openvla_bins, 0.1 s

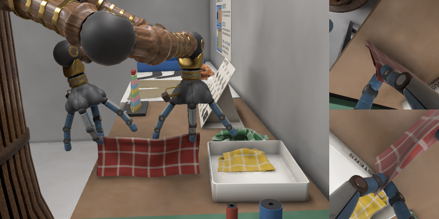R 88 80 1186, 4 96 26, 2 -26 97, 0, tips 0 -9 181, 115 0 177, 1 10 179, -129 0 171. L -207 89 1209, 32 92 23, 9 -27 96, 0, tips 0 5 181, 115 0 177, -1 -15 181, -115 0 177. Base. Camera 522, -4 -97 -26

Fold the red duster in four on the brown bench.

128 125 135 128 128 128 0 128 128 128 128 128 128 128 128 128 128 128 128 129 125 136 128 128 128 0 128 128 128 128 128 128 128 128 128 128 128 128 128 128 128
